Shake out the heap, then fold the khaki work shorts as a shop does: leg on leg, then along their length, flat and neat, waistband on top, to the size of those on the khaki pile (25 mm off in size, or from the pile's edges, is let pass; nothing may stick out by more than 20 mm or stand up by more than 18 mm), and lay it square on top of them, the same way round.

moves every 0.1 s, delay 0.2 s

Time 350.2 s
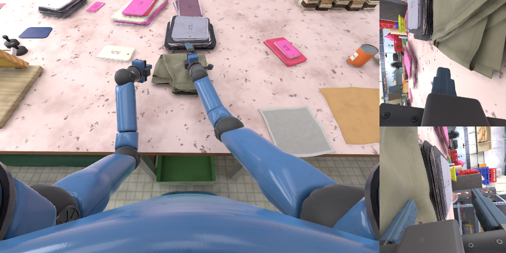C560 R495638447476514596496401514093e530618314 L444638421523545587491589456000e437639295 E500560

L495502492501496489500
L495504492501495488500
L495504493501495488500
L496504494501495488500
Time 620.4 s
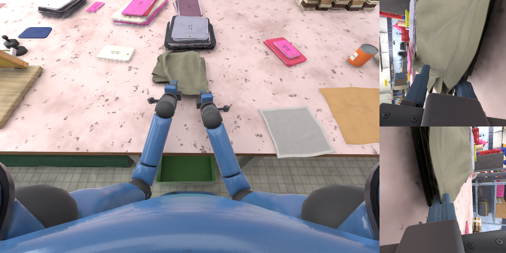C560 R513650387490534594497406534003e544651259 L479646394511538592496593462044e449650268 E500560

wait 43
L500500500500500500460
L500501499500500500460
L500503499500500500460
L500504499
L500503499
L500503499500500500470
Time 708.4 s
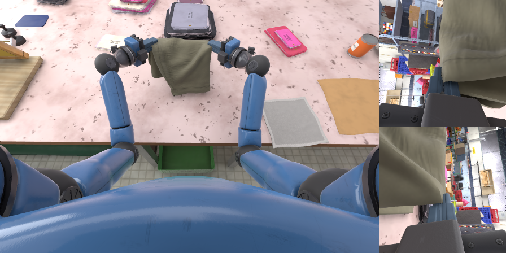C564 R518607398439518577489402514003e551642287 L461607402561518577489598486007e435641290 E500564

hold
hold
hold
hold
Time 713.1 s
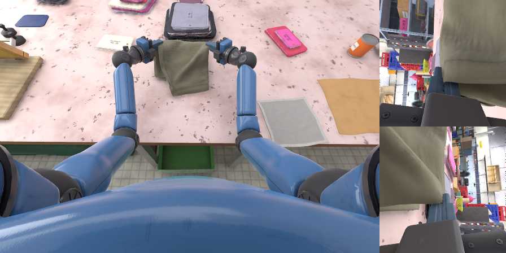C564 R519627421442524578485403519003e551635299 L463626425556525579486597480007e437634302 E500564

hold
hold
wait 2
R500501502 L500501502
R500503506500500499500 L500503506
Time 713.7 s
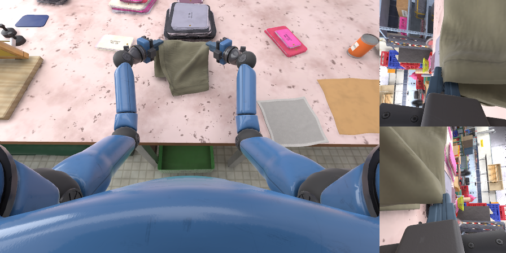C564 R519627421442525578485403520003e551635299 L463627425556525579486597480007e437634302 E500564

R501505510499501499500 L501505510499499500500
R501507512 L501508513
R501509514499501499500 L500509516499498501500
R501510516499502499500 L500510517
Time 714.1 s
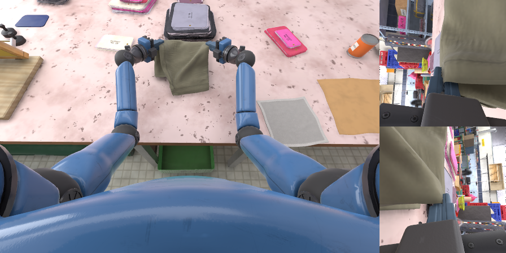C564 R519629425443526578485403521003e551633302 L463629429555525580486597479007e437631305 E500564

R501511517499502499500 L500510518499498501500
R500511517499502499500 L500511518498498501500
R500511517498502499500 L500511518498498501500
R501511517498502499500 L500511518499497501500
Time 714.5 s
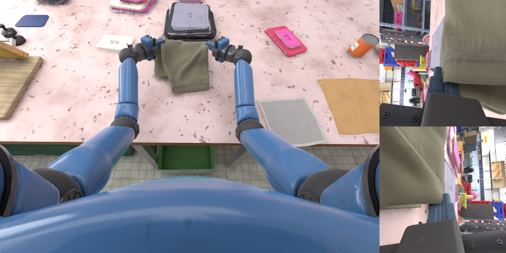C564 R520634433445528579484404523003e550628307 L463634437553528580485596476007e437626311 E500564

R501511516498502498500 L500511518499497501500
R501511516498503498500 L500511517498497501500
R500510515 L500510516498497501500
R500509512499502499500 L500509514498497501500
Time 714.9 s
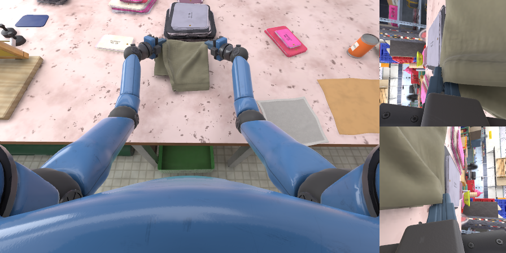C564 R520640441448531580483405526003e550622314 L464639445549531582485595474007e438619318 E500564

R501507509 L499506510499498501500
R501504506499501499500 L499504506
R501502503 L499501503500499500500
L500500501
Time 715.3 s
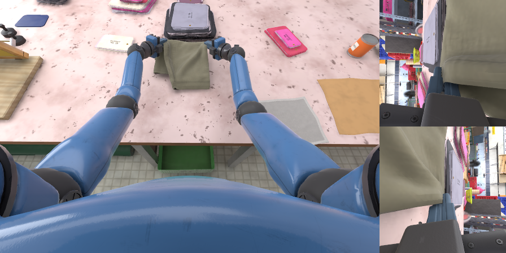C564 R520643445450533580482406528003e549617318 L464643450546532582484595472007e439612323 E500564

R500499500
hold
hold
hold
hold
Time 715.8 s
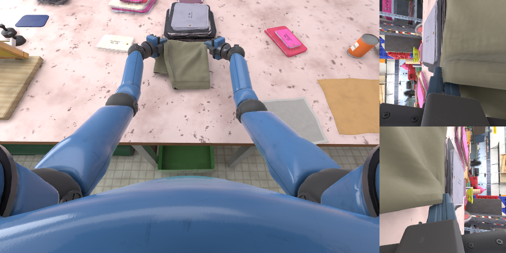C564 R520643445450533580482406528003e549616319 L464643451546533583484595471007e439612323 E500564

L500498500
R500499500e500505499 Le500505499
Re500509499 Le500510499
R500499500e500512499 Le500512499
Re500513499 Le500514499
Re500515500 Le500516499
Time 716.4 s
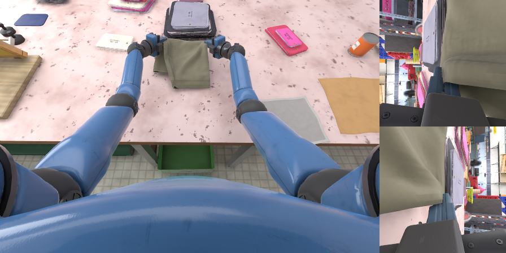C564 R520640445450533580482406528003e549617318 L464640451546533583484595471007e439612323 E500564

Re500516500 Le500517499
Re500517500 Le500518500
Re500518501 Le500519500
Re500519501 Le500519501
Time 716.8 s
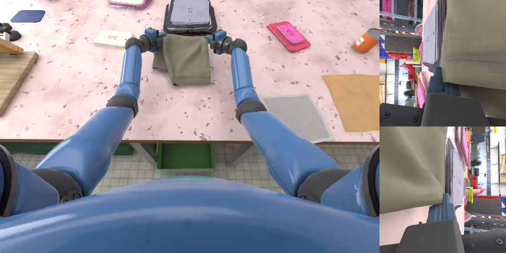C564 R520633445450533580482406528003e549617318 L464633451546533583484595471007e439613322 E500564

Re500518502 Le500519501
Re500518502 Le500518502
Re500517502 Le500517502
Re500516502 Le500516502
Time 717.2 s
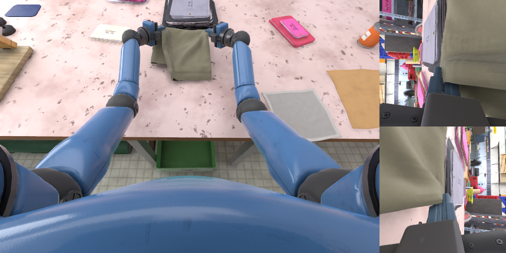C564 R520624445450533580482406528003e549616319 L464624451546533583484594471007e439612323 E500564

Re500515503 Le500515503
Re500515503 Le500515503
Re500515503 Le500515503
Re500515503 Le500515503
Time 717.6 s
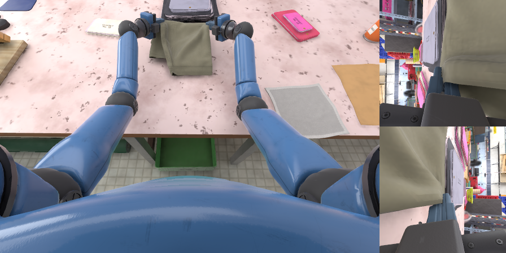C564 R520615445450533580482406528003e549614320 L464615451546533583484595471007e439611324 E500564

Re500514503 Le500513503
Re500511503 Le500510503
Re500508502 Le500507502
R500500499e500506501 L500500499e500506501
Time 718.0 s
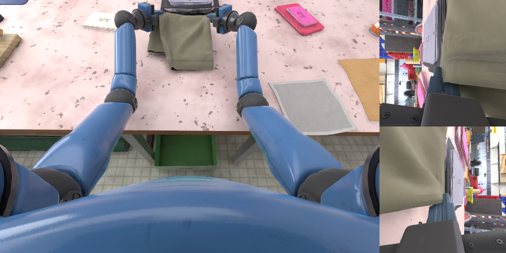C564 R520607445450533580482406528003e549612322 L464607451546533583484595471007e439609325 E500564

Re500505501 Le500504501
hold
hold
hold
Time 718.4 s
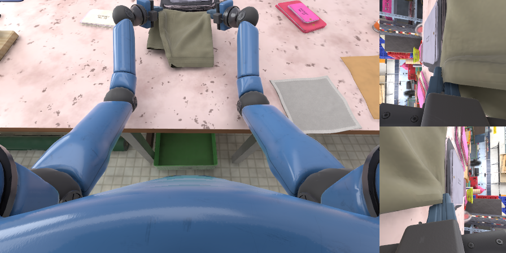C564 R520605445450533580482406528003e549611323 L464604451546533583484595471007e439608325 E500564

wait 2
R501502501 L500502501
R501504503 L500503502499500501500
R500505505499501500500 L500505504498500501500
R500507506498501500500 L500506505498500501500
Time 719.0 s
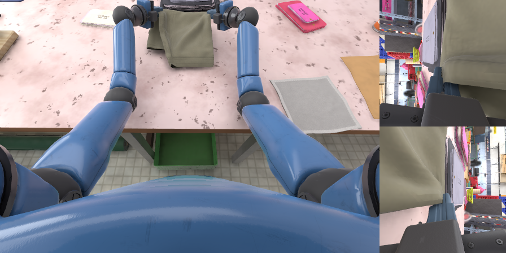C564 R520606446450533580482406528003e549610323 L464605451546533582484594471007e439607326 E500564

R500509506498500499500 L499508506498500502500
R501510507 L499510507497500502500
R501511508498500499500 L500510507497500502500
R500511508498501499500 L500510507497499502500
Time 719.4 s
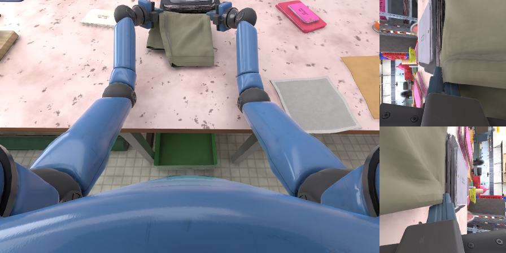C564 R520609448451535579481407530003e549608324 L464609453545537581482593468007e439605327 E500564

R500511507498501498500 L500511507496499502500
R500512506497500498500 L500511506496499502500
R500510506 L499509505497499502500
R500510505498500499500 L499509504497499502500
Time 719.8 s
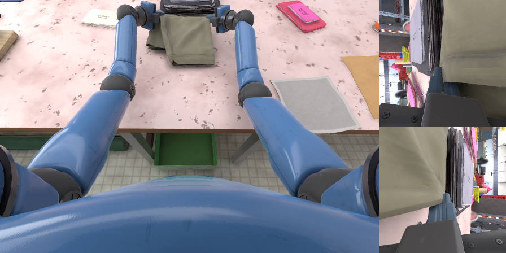C564 R520615452452539578479408534003e549603327 L464614457543543579479590462007e440597331 E500564

R500507504 L500507504497499501500
R500505502499501499500 L500505503
R500502501499501499500
hold
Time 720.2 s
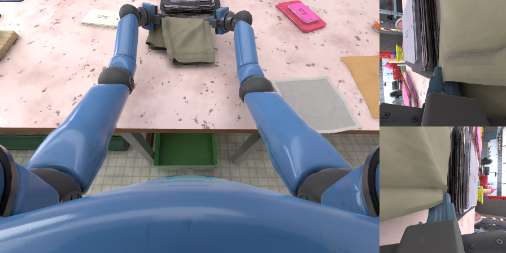C564 R520618454452542577479409536003e549600329 L464617459542547578478588459007e440593333 E500564

hold
hold
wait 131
L500499500500500501517
L501497501
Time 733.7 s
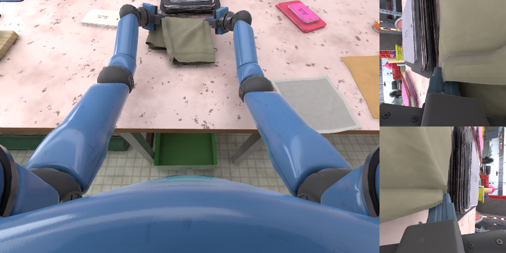C564 R520618454453542577478409536003e549600329 L464617459542547578478588459007e440593333 E500564

L501495502
L501495503
L501496502
hold
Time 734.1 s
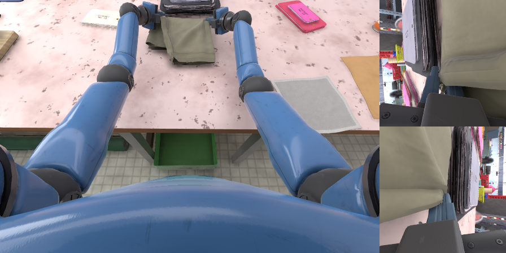C564 R520618454453542577478409536003e549600329 L464616460542547578477588459024e440591334 E500564

hold
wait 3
L500499499501501499512
L500499499502502498500
L500499498503503498500
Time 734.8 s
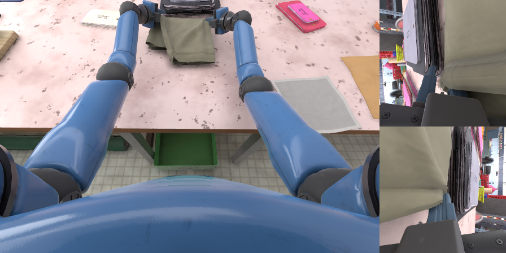C564 R520618454453542577478409536003e549600329 L464615460542547578477588459024e440591334 E500564

L501498496504504498500
L501497495505505497500
L502498494505506497500
L502499493504508498500
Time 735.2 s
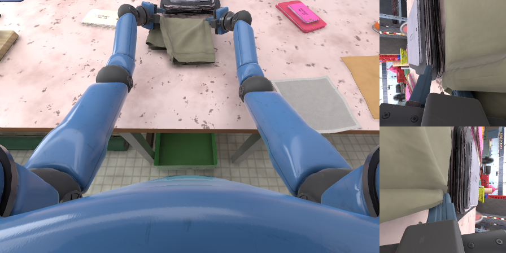C564 R520618454453542577478409536003e549600329 L464615458547541578478591465036e439594333 E500564

L503498493503509498500
L503499493501508499500
L503500494501507499500
L503499495501505499500
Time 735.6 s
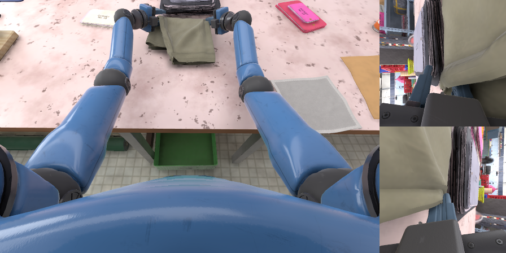C564 R520618454453542577478409536003e549600329 L465614455558536574478593472036e436594332 E500564

L502500496500503499500
L501500498500502500500
hold
hold
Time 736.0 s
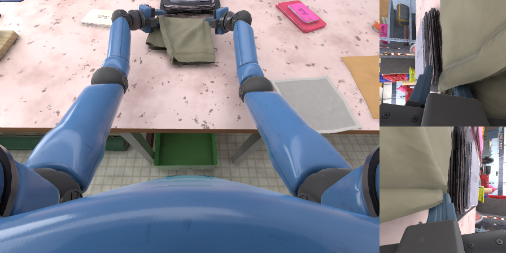C564 R520618454453542577478409536003e549600329 L466614454563534570477594474036e435593333 E500564

hold
L502501500499500501464
L503502500497500503500
L503504499496500504500
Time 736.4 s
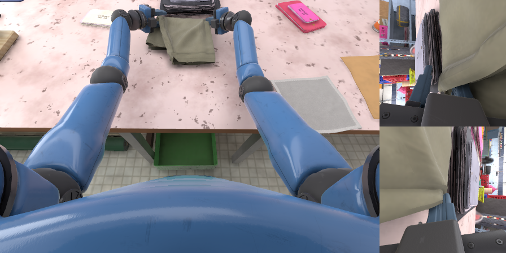C564 R520618454453542577478409536003e549600329 L467615454563535569476594474036e435592333 E500564

L502505498495500504500
L501505498495500504500
L500504499497500503500
L500503499
